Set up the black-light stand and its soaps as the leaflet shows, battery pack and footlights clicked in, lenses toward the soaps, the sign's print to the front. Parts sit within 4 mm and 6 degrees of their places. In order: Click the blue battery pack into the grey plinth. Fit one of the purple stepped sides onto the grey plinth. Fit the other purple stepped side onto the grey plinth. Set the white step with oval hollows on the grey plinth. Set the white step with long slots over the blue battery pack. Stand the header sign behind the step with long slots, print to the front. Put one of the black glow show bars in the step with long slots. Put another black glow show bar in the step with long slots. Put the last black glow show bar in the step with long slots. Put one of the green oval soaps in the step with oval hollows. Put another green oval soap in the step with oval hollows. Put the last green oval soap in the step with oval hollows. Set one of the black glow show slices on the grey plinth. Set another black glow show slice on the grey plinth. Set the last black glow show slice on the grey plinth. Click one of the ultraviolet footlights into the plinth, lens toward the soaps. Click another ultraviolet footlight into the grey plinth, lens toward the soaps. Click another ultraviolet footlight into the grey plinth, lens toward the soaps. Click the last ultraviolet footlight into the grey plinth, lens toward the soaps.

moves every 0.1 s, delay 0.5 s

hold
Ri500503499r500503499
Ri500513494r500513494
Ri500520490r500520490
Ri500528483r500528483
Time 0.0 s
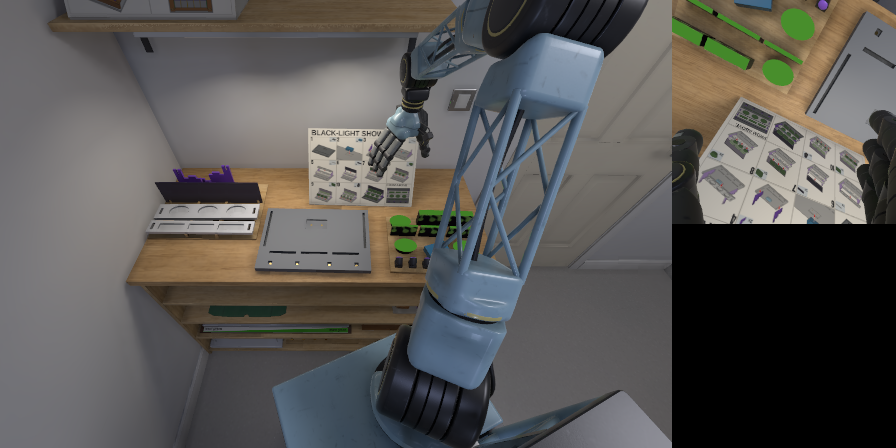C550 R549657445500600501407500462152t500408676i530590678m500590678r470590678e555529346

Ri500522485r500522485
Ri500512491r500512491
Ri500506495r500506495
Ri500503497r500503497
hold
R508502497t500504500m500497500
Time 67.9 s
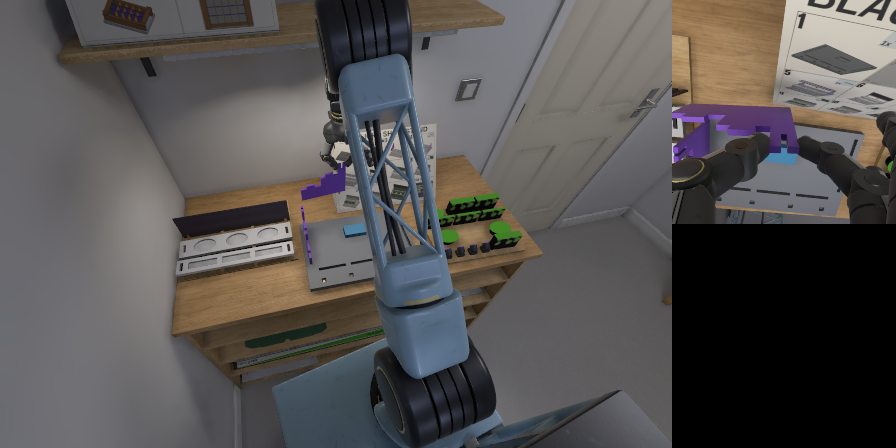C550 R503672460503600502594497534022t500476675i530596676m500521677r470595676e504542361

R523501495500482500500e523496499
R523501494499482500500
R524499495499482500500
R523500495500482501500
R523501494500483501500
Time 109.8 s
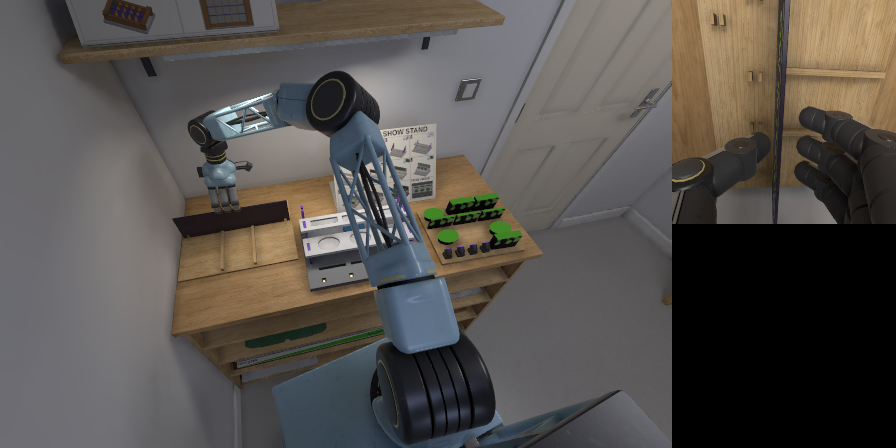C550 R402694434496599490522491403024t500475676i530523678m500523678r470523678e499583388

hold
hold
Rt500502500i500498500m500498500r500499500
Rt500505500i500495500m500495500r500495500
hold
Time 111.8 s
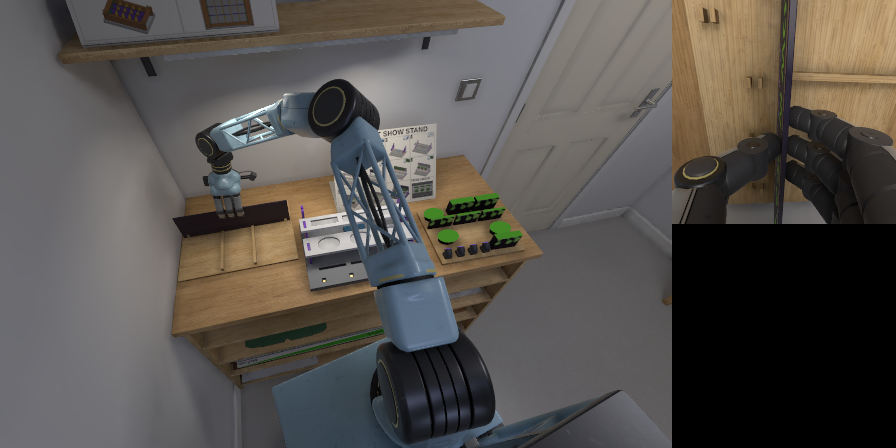C550 R403704434494599491521493403000t500486676i530510678m500510678r470510678e500588390

R505451484
R507450477e516464487
R509452472
R515457472
R521461473499501499500
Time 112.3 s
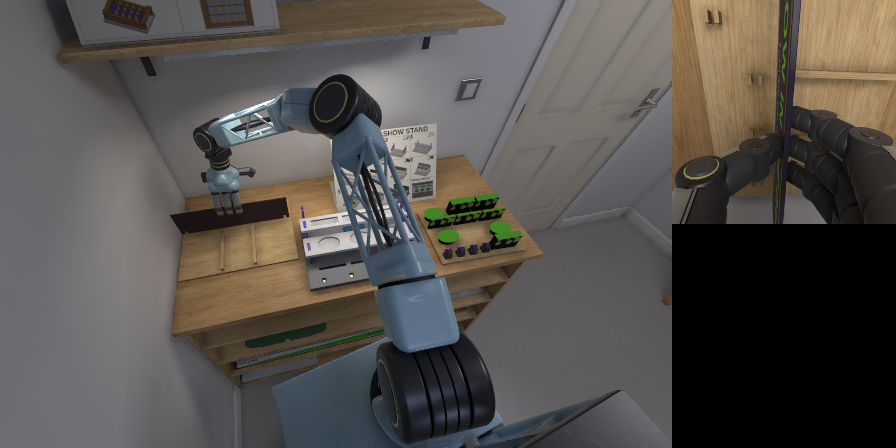C550 R403698434494599491521493403000t500488675i530509677m500510678r470510677e501584389

R528471480499507498500
R532483489499514498500
R529493495499518498500
R524497498499519497500
R520499499500518497500
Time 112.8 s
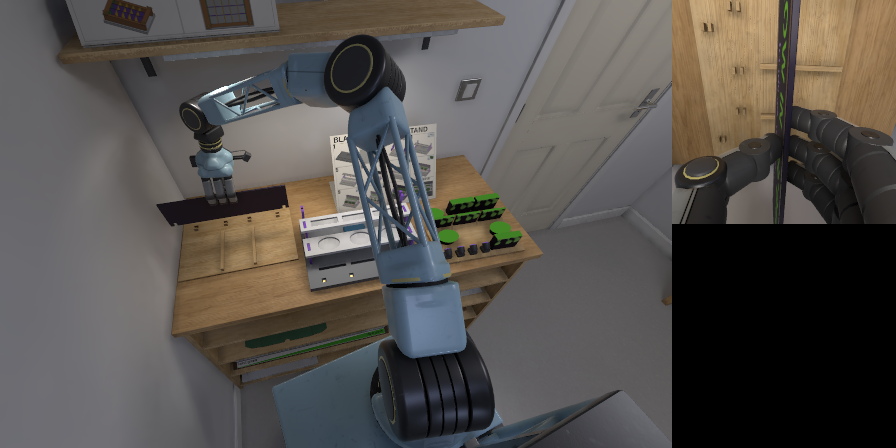C550 R407673421494599492521493403000t500488675i530509677m500510678r470510677e510564380

R519500499500518498500
R520499499500518498500
R520499500500518498500
R519499499500518498500e507490491
R519499500500518498500
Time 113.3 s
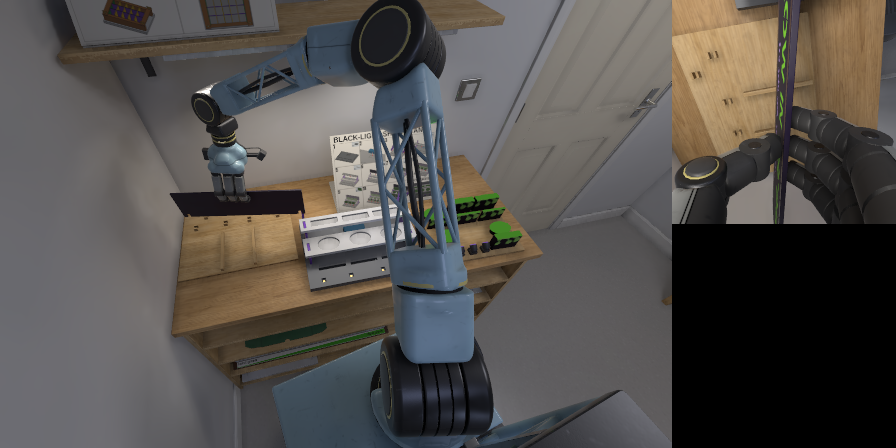C550 R422664415495600493496493400000t500488675i530509677m500510678r470510677e519549371

R520499500500517498500
R519499499500517498500
R519499498501518498500
R520499499501518498500
R519499499500518498500
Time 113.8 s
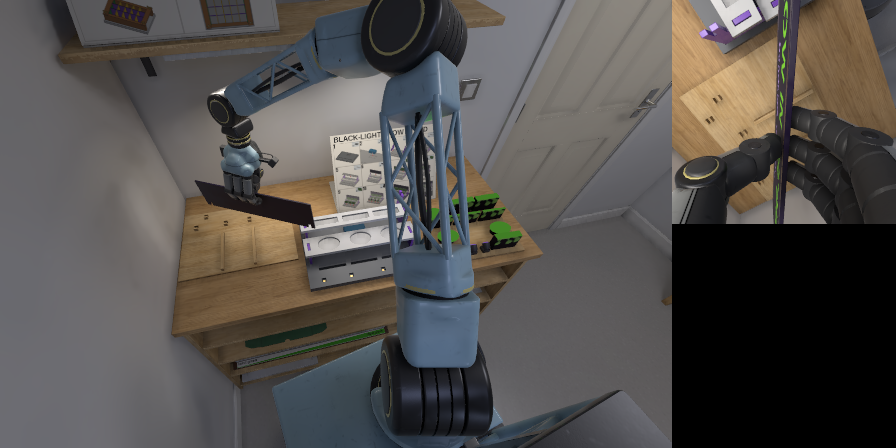C550 R432664415496600495463494407000t500488675i530509677m500510678r470510677e523542365

R519499500500518499500
R519499499501518499500
R520499499501518498500
R519499499501518498500
R519500500501518499500
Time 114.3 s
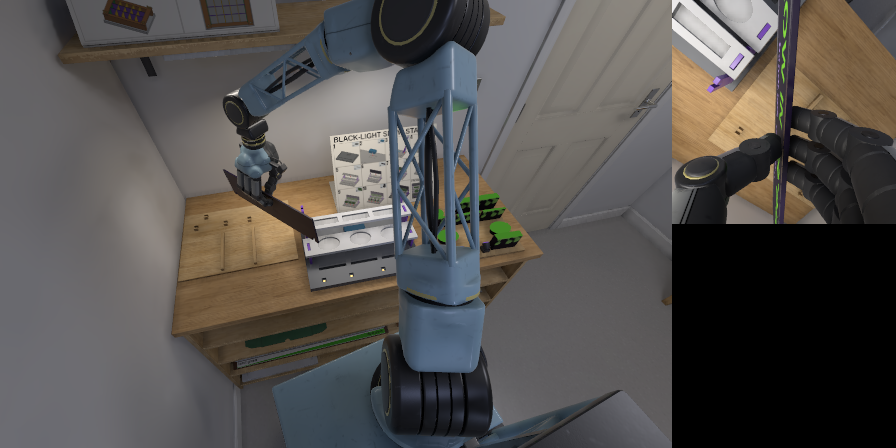C550 R443664414498600497434496425000t500488675i530509677m500510678r470510677e525536358

R520499500501518499500
R520499500501518499500
R519499501501518499500
R517499501501516499500
R511499501501510499500
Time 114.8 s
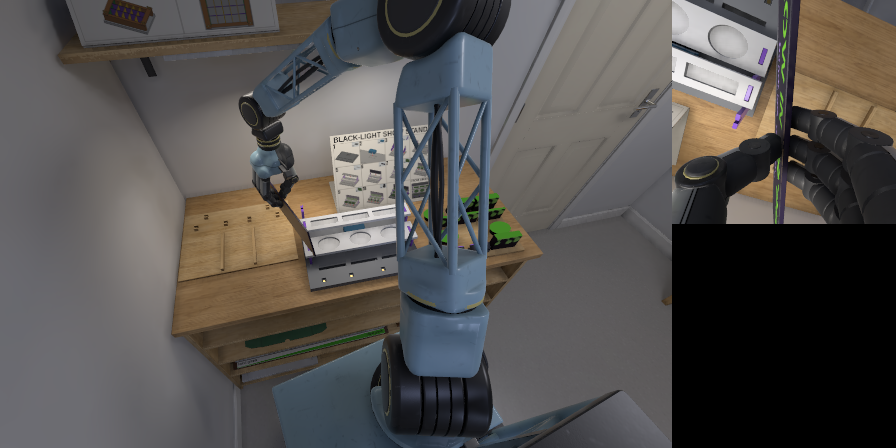C550 R453664414499600499412499452000t500488675i530509677m500510678r470510677e526530352

R504499500
hold
hold
R508499501500508500500
R516500502501515500500
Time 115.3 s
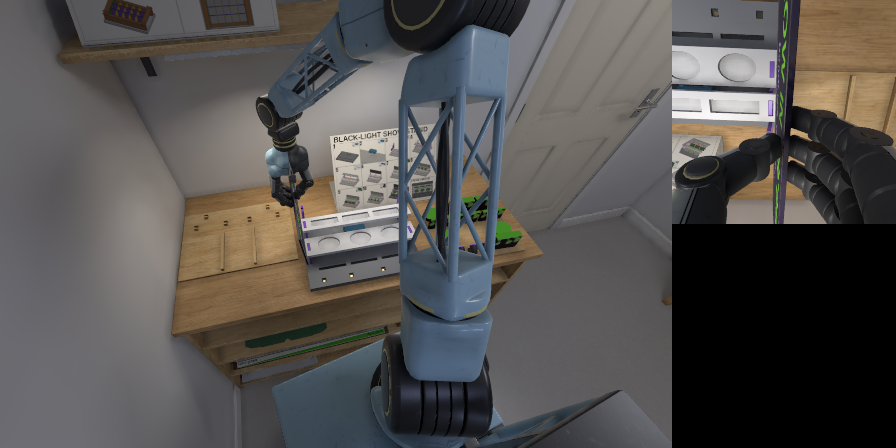C550 R464664414500600501401500483000t500488675i530509677m500510678r470510677e527525345

R520499503501518500500
R520499504501518500500
R518499505501518500500
R518500505502518499500
R519499505502518499500
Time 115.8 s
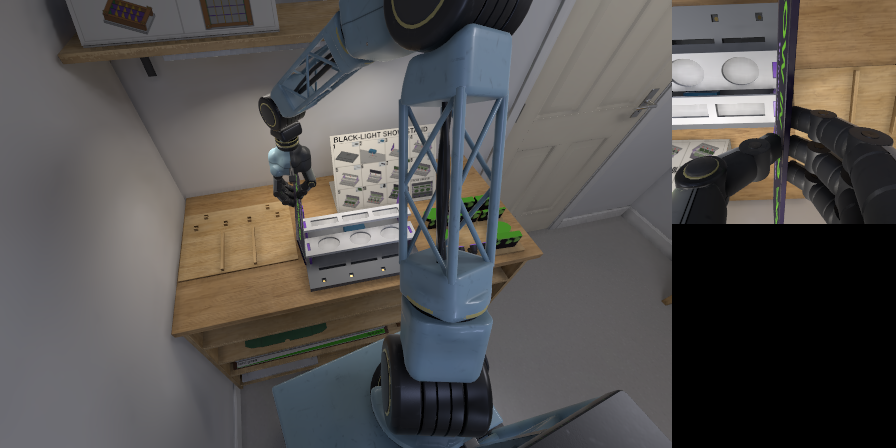C550 R466664414501600501400501491000t500488675i530509677m500510678r470510677e526525344

R518499505501518500500
R518500506501518500500
R518500507502518500500
R517499506502518500500
R518499506502518500500
